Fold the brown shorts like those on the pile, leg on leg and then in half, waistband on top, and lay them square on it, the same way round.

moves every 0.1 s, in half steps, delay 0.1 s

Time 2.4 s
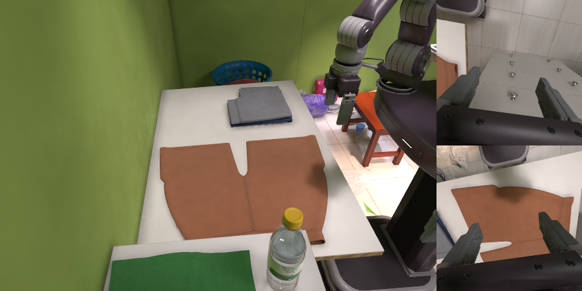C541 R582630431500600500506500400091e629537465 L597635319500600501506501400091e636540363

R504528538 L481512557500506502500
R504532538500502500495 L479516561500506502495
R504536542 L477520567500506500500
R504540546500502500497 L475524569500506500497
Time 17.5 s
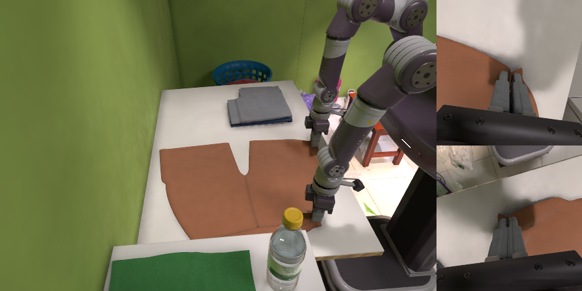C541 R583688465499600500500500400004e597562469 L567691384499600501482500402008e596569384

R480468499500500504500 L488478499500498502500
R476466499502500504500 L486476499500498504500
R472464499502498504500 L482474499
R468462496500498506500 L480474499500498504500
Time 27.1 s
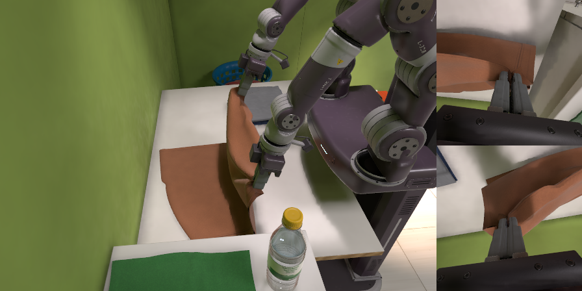C541 R514628460463593497507500400004e590534477 L521651381476597500502501400008e577539382

R512498503 L512500503 B506500500
R512498503 L512500501 B505500500
R510498500 L510498500500502500500 B504500500
R506498500 L506498500
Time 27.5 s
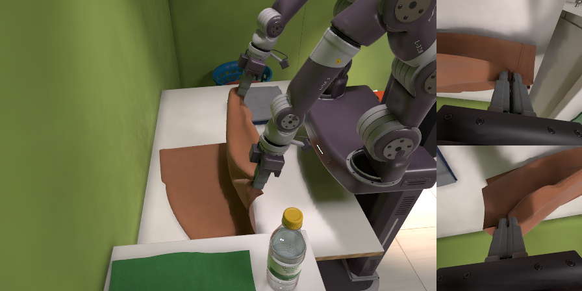C541 R514628460463593497507500400004e590534477 L521651381476597500501501400008e577539382

R504498500 L504498500 B501500500
hold
hold
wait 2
R498504500500500498500 L500502500
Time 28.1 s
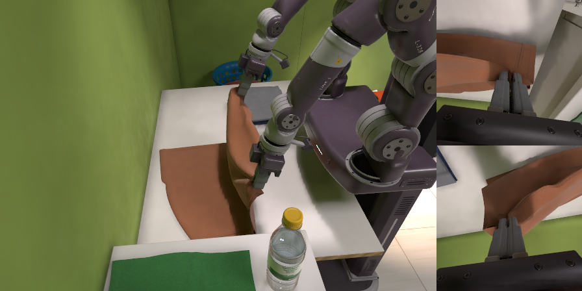C541 R514628460463593497507500400004e590534477 L521651381476597501501501400008e577539382

R496510500500500496500 L498504500500498498500
R494514500500500496500 L496506500e482500501
R492514500500500496500e484498495 L494506500500498498500e478498501
R492516500500500496500e470498493 L496508500498498496500e488498499
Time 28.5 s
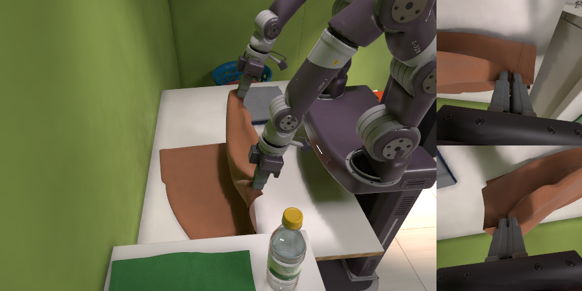C541 R513630460466594498507500400004e585534476 L521652381478597500502501400008e573539382

R492516500500500496500e480498495 L496508500498498496500e482506501
R490516500500500496500 L494508500500498496500
R488518499500500494500 L492510500500498498500
R486520499500500494500 L490510500500496498500
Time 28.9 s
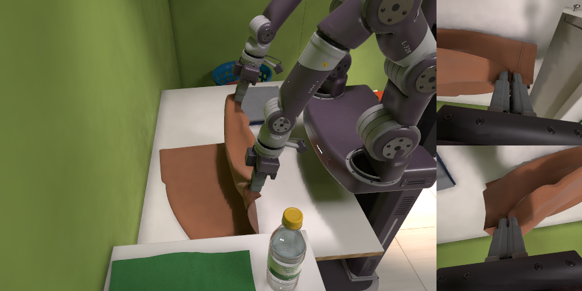C541 R511634460470595498506500400004e578535474 L519654381481598500504500400008e569540382

R484520499502498496500 L490512500500496496500
R482520499502498496500 L490512500500498496500
R482520499500500496500 L488512499500498496500
R480520499500500496500 L486512499500496496500
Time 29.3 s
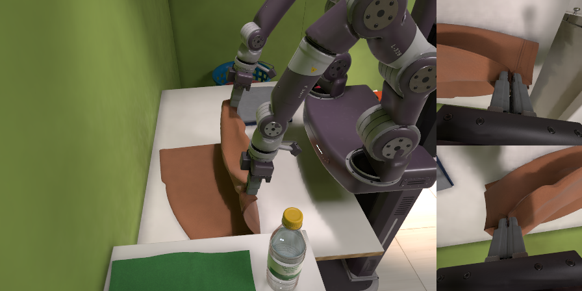C541 R507639460474597499507500400004e570536472 L517657381484599499506500400008e563542382

R476520499500500496500 L484512499500496496500
R474522499500500496500 L482512497500498496500
R472522499500498496500 L482514497500498494500
R470522499500498496500 L480514499500498494500
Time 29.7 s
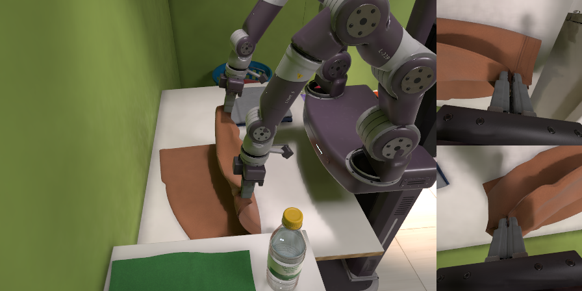C541 R501644459478598499507500400004e560540471 L513661381488599499508500400008e557546382

R468522498 L476514499500498496500
R468522498500500498500 L476514499500496496500
R468522498500500496500 L476514497500496496500
R466522496500498498500 L476514497500498496500
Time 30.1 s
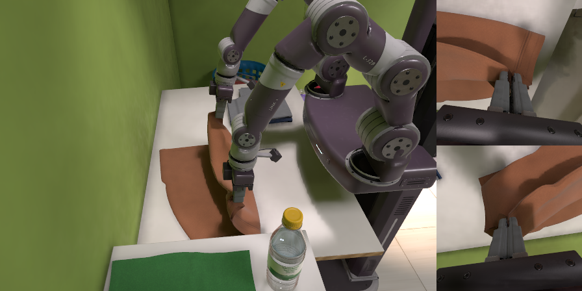C541 R493650459481598499508500400004e550544469 L507664381493600499511500401008e550550381

R466524496500498498500 L476516499500498498500
R466526498 L478516499500496498500
R466528498500498500500 L478516499500496496500
R466528498500498500500 L478518497500498496500
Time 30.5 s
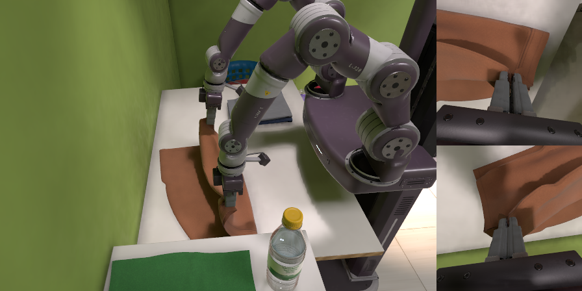C541 R485656458484599499509500400004e541550468 L501668380496600499513500401008e544554381

R464526498500500500500 L476518497500498496500
R464528498500500500500 L476518497500496496500
R466528498 L478518497500496498500
R466528498500498500500 L478518499500498498500
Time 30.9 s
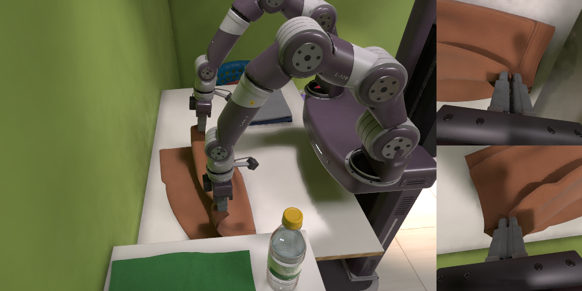C541 R477663458485599499509500400004e533558467 L496673380500600500515500401008e537560381

R466528498 L478516499502498498500
R466528498500500500500 L478516497502496498500
R468526498500500500500 L478518497500496498500
R470526499 L478516499500498498500
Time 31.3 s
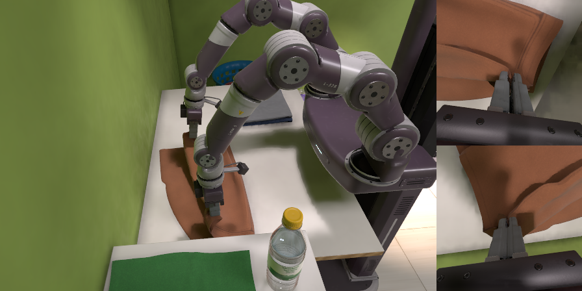C541 R469670457486599499510500400004e526566466 L490677379502600501518500402008e532566380

R470526499 L480514499500498498500
R470524499500498500500 L482516499
R472524499 L484516499500498500500
R474522499 L482514499500496498500
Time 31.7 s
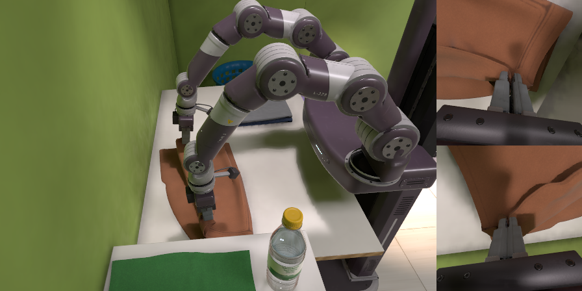C541 R461676457487599498511500401004e520574466 L486682379504600501519500402008e528571380

R474522499 L482512499
R476520499 L484512499500498500500
R478520499500498502500 L486512497500498500500
R480518499 L488512497500498500500
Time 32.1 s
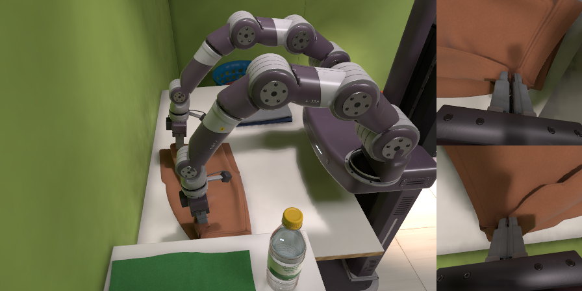C541 R456681457487599498511500401004e516581466 L482685379505600501521500402008e525576379

R480516499 L488510499500498500500
R482514499 L488510499500498500500
R484514499 L490510500500498500500
R484514499 L492508500
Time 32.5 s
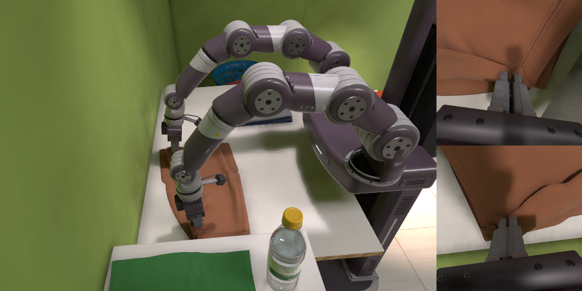C541 R451685456487599498511500401004e513587466 L479688378506600501523500403008e523580379

R486512499 L492506500500498500500
R488510499 L492506500
R490508500500498502500 L494504500
R494504500 L498502500
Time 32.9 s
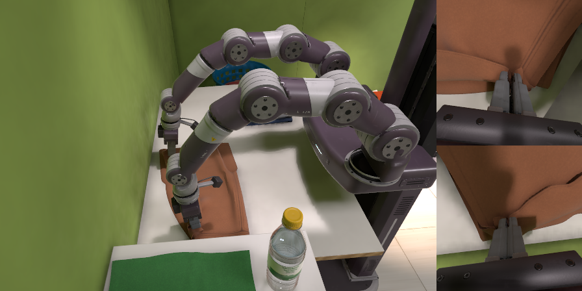C541 R448688456487599498512500401004e512592465 L476690378507600502524500403008e522582379

hold
hold
hold
R508492500 L504494500
R514488501 L508492500
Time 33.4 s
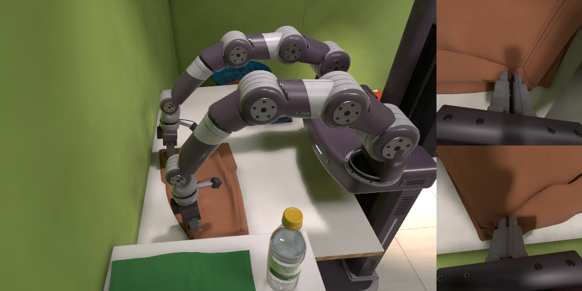C541 R447689456486599498512500401004e512591465 L476690378506600502524500403008e522582379

R518484501 L512490501
R522482501 L514488503
R522482503500502500500 L514488503500502500500
R522480503 L514488501
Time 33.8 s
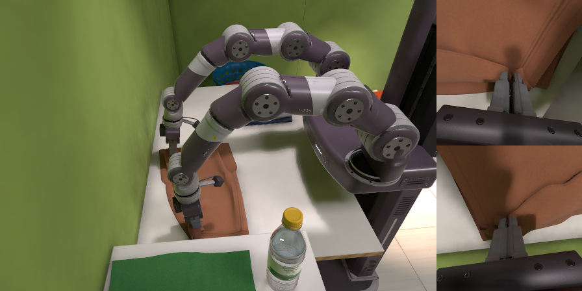C541 R451686456485599498512500401004e514585466 L478688378506600501524500403008e523579379

R526478501 L516486501500502500500
R528476501 L518484501
R530474501 L520484503500502500500
R532474502 L520482503
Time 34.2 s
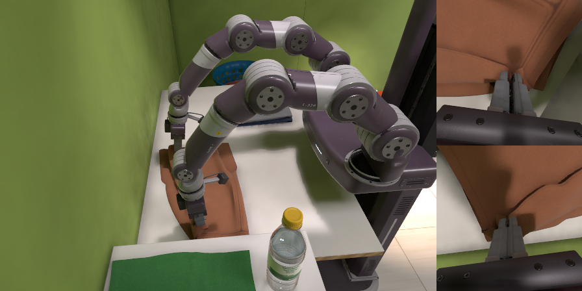C541 R456681457485599498511500401004e518578466 L482685378506600502522500403008e526575379

R532472504500502498500 L520480501500502500500
R534470504 L522480501500502500500
R536468502 L524480501500502500500
R538466502 L524478503500502502500
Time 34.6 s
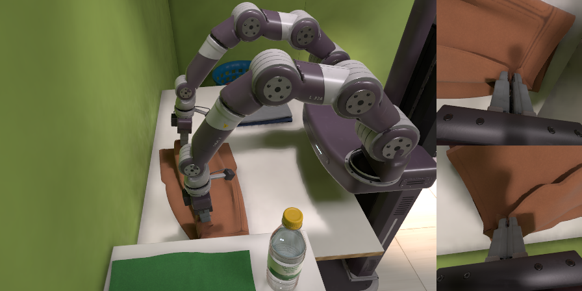C541 R463675457486599498510500400004e523570466 L486681379506600502521500402008e529570379

R540464502 L526476503500502502500
R540462502 L528476503500504500500
R542460502502502500500 L528474501
R544460502 L528474501498502500500
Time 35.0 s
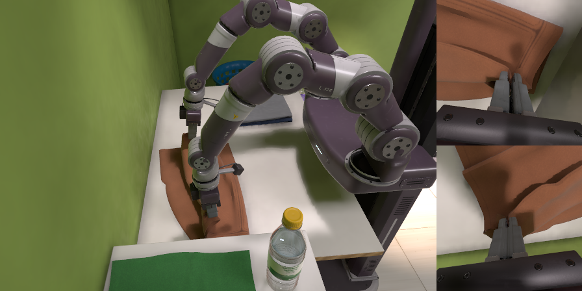C541 R472667458485599499510500400004e530560467 L491676379504600501519501402008e534564380

R544460502 L530474503498502500500
R544458504 L532472504500504500500
R544458504 L532472504
R544458502500502498500 L532472502500502500500
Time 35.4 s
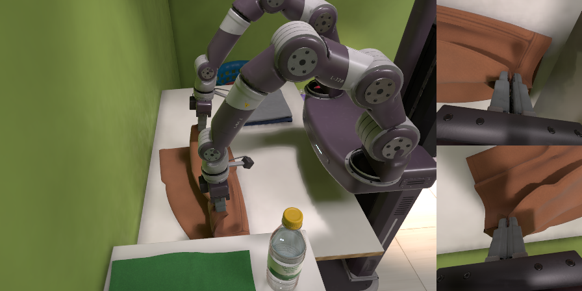C541 R481658458485599499509501400004e540552468 L498670380504600501516500401008e540557381

R544458502 L532470502500502500500
R544456502 L532468502500502500500
R544454502 L532466504500502500500
R542450504500500500500 L532464504500502502500
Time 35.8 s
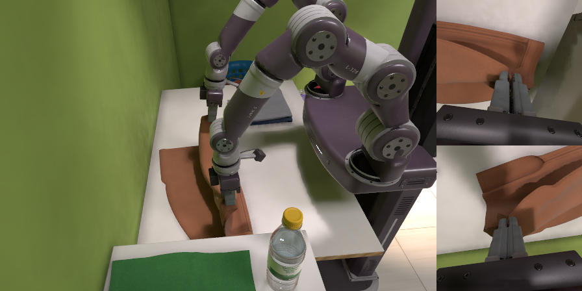C541 R491649458485599499508501400004e551544469 L505664380503600501515500401008e547551381

R542450504 L532464502
R542450502500502500500 L532464502500502500500
R540452502 L532466502498502500500
R538456504 L532468504498502502500
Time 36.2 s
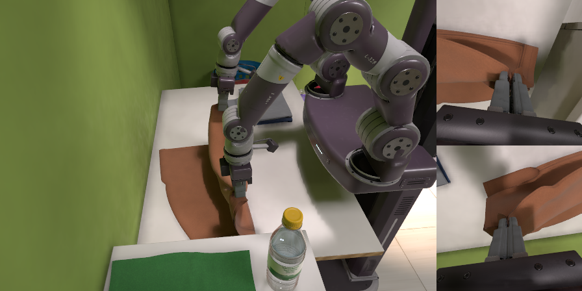C541 R500639459485599499507500400004e563538471 L511656381502600501514500401008e557545381

R538462504500500500500 L530474503
R536466502 L530478503
R534474502 L532484502500502500500
R532482504500500500500 L532490502
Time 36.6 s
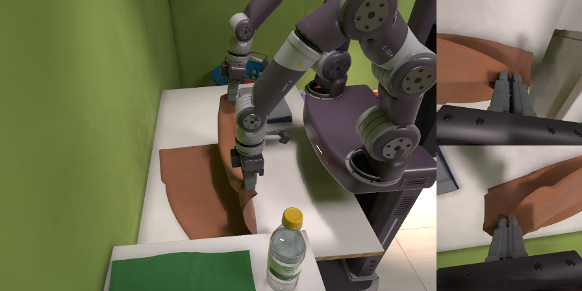C541 R508631460484599499507500400004e574535473 L518651381500600500513500401008e565541382

R528488501e524486505 L530496501e512498501
R526494501 L528498503e520496501
R524498503 L528502503500502500500e520498501
R524498503500500498500 L528504501e516496501
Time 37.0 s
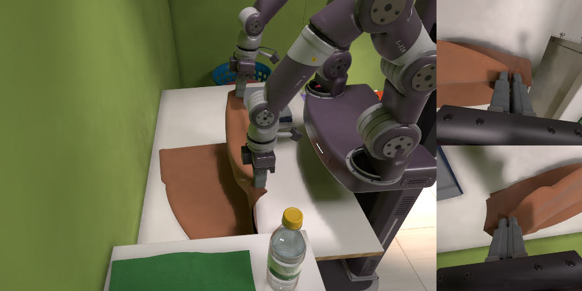C541 R514629460484599499507500400004e579533474 L524650382500600500512500401008e570539382

R522498501 L526504501
R520502501 L524506501
R518502501500500498500 L522506503
R516502501 L522506503500502500500
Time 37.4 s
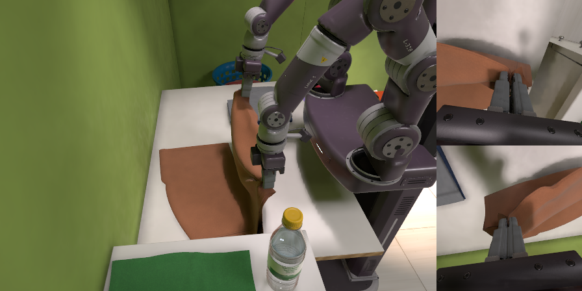C541 R518630460485599499507500400004e582533475 L529652382500600500511500401008e572539382

R514504501 L520506501
R512504501 L518506501
hold
L502500500
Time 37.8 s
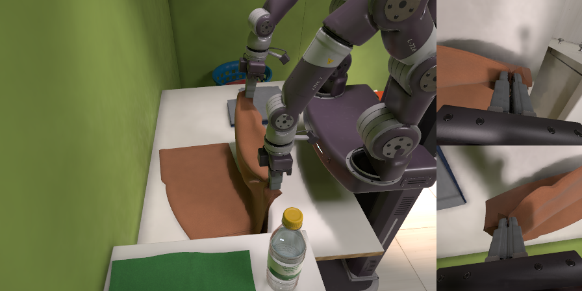C541 R521631460486599499507500400004e583533475 L533653382500600500510500401008e573539382

hold
hold
hold
hold
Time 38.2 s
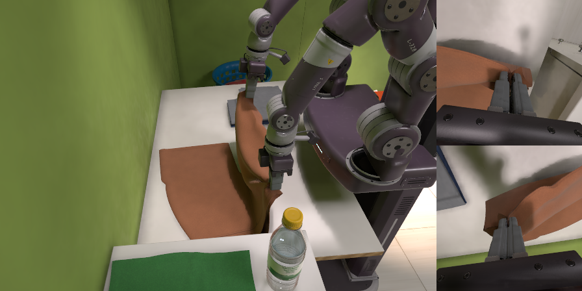C541 R521631460486599499507500400004e583533475 L533653382500600500510500401008e573539382

hold
hold
hold
hold
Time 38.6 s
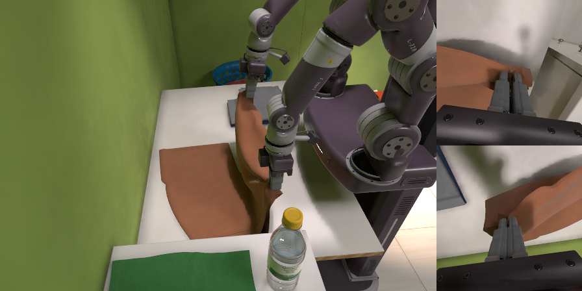C541 R521631460486599499507500400004e583533475 L533653382500600500510500401008e573539382

hold
hold
hold
hold
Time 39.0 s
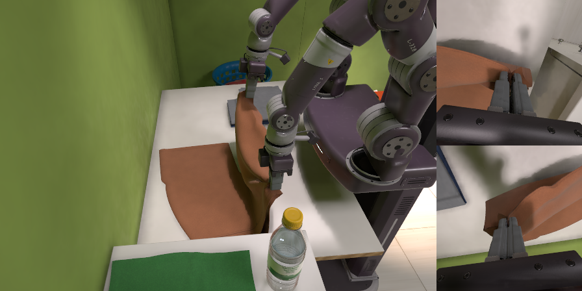C541 R521631460486599499507500400004e583533475 L533653382500600500510500401008e573539382

R498504502500500498500 L500502500
R496510502 L496504500500500498500
R492512500500500498500 L494504500
R490514500500500496500 L494506500
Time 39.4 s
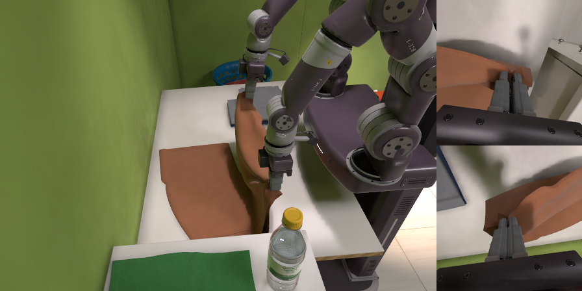C541 R520632461487599499507500400004e580533475 L533654382501600500510500401008e571539382

R490516500 L494506500500498498500
R490518502500500498500 L492508498
R488518501500500496500 L490508498500500498500
R486520499500500496500 L490508500500500498500
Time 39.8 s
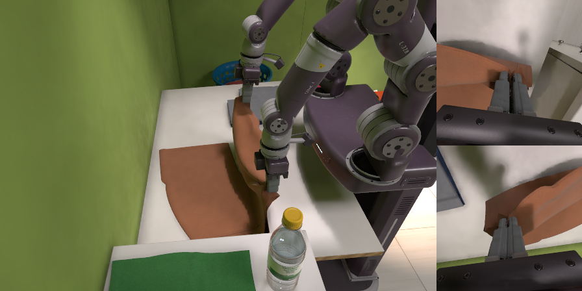C541 R518636461490599499507500400004e573534473 L531656382503600500511500401008e567541382

R484522499500500498500 L490510500
R482522499500500498500 L488510499500498498500
R482522499500500496500 L488512499500498496500
R480524499 L488512499
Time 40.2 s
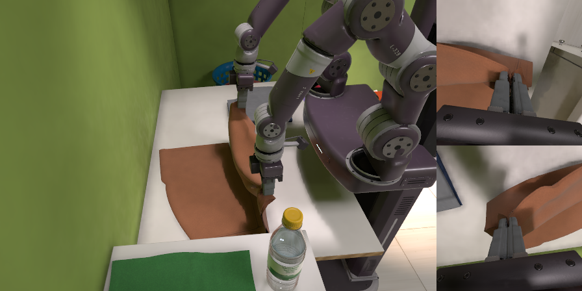C541 R514641460493600500506500400004e565537471 L528659382505600501512500401008e562543382

R478526499500500498500 L486514499500500498500
R476526499500500498500 L484514499500498496500
R474526499500500498500 L484514499
R472526499500498498500 L482514497500498498500
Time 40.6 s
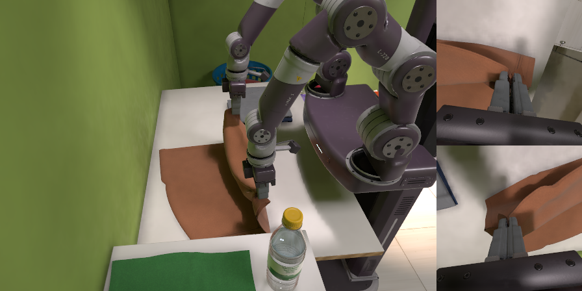C541 R508648460496600500506500400004e556541470 L524662382508600501513500401008e556546382

R470526499500498498500 L480514497502498496500
R468528498500500498500 L480516499
R468528498500500498500 L480516499500498498500
R468528498500498498500 L480516499500498496500
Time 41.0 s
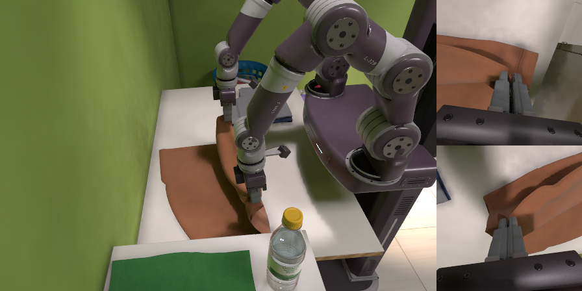C541 R501654460499600500507500400004e546546469 L519666381510599502514501401008e550550381

R466528498 L478518499500498498500
R466528498500500500500 L478518497500496498500
R466528498500500500500 L478518497
R466530498500498500500 L478518499500498498500
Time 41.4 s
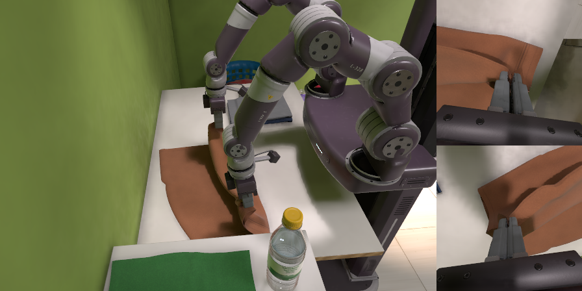C541 R493661459501600500508500400004e537553467 L514671381513599502517500401008e544555380

R468530498 L478518499500498498500
R468528498 L476518499500496498500
R468528498 L478520499
R468528498500498502500 L478520497500498498500
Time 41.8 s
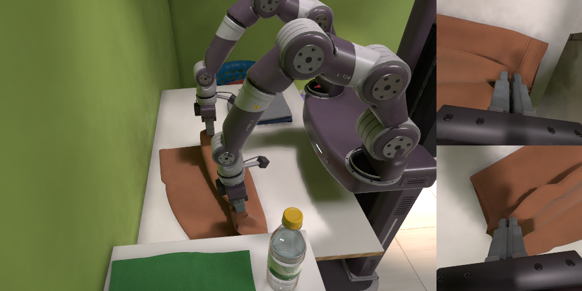C541 R485668459501600500508500400004e530560467 L509675381515599503519500402008e538561380

R470528499 L476518497500496498500
R470528497 L476518499
R470526497 L478518499500498500500
R472524499500498502500 L480518497500498500500
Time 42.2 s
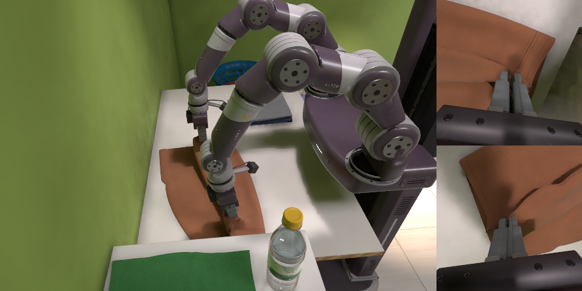C541 R477675458501600500509500400004e524568466 L503680380517598503521500402008e533566379

R474524499 L480516497
R474524499 L482514499500498502500
R476522499 L482514499
R478520499 L482514497500498500500
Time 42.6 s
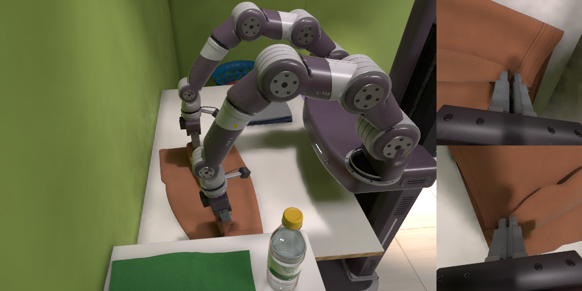C541 R471681458501600500510500401004e519575466 L499684380517598504522500403008e529571379

R480518499 L484512497
R480518499 L486512499
R482516499 L488510499500498502500
R484514499 L488510499
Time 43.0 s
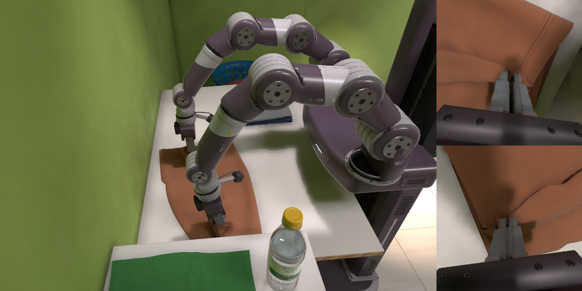C541 R466685457501600500510500400004e516581465 L495687379518598504523500403008e527575379

R486512499 L490508500
R486512499 L490508498
R488512499 L490506498
R490508500 L494506500
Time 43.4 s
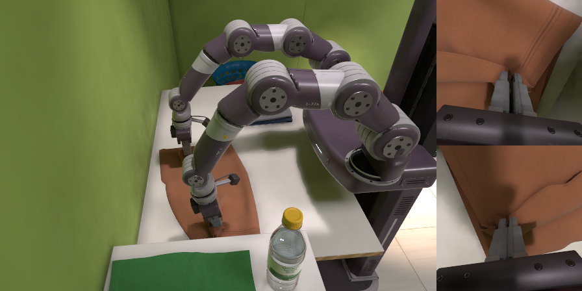C541 R463689457501600500510500400004e514586465 L492689379517598504524500403008e525578378

R496504500
hold
L502498500
hold
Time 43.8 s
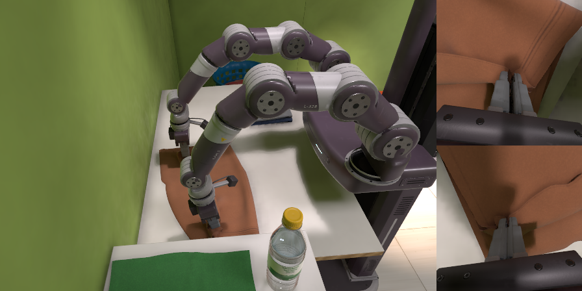C541 R461690457500600500510500400004e514587465 L491690379517598504524500403008e525578378

R500498500 L500498500
R494500500 L496500500
R490502500 L490502500
R486504499 L488504499
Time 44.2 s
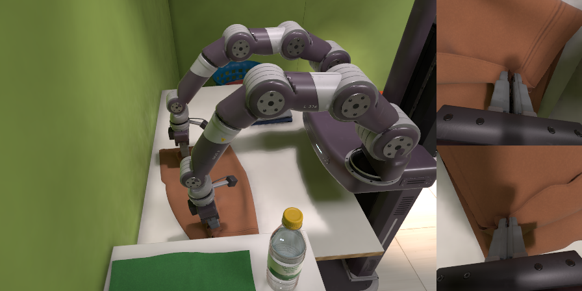C541 R461690457500600500510500400004e513589465 L490690379517598504524500403008e524579378

R486504499 L488504499
R488502499 L490502500
R492502500 L494500500
hold
